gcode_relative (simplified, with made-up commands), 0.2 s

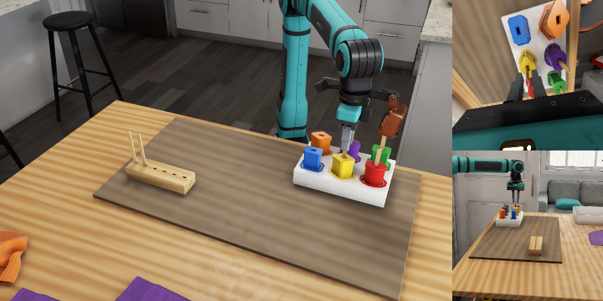R 430 362 1031, 0 0 -100, -98 -21 0, 18. Camera 1287 686 1652, -62 -52 -59, -62 78 -4

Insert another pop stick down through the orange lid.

G91 G1 X14.4 Y-24.0 Z23.8
